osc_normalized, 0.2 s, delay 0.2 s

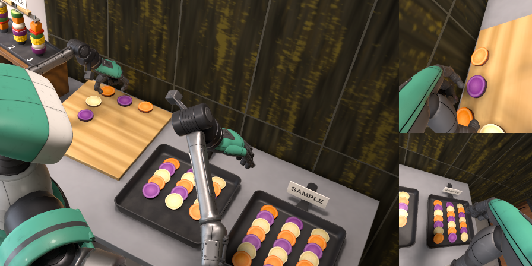R 436 -155 396, 0 0 -100, 100 0 0, 96, tips 15 -12 123, 21 106 124, 4 106 125, -13 107 122, -28 104 102. L 497 554 66, 4 11 -99, -96 27 -1, 41, tips 15 -9 118, 15 -85 118, 6 -43 74, -10 -41 66, -21 -40 59. Base. Camera -120 -788 1278, 44 58 -68, 85 -52 10

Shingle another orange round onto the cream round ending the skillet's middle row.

[0.000, 0.000, 0.000, 0.000, 0.000, 0.000, -1.00, 0.000, 0.000, 0.000, 0.000, 0.000, 0.000, 0.000, 0.000, 0.000, 0.000, 0.000, 0.000, 0.000, 0.000, 0.000, 0.012, 0.074, -0.056, -0.010, 0.010, 0.031, 0.15, 0.000, 0.000, 0.000, 0.000, 0.000, 0.000, 0.000, 0.000, 0.000, 0.000, 0.000, 0.000, 0.000, 0.000, 0.000, 0.000, 0.000, 0.000]
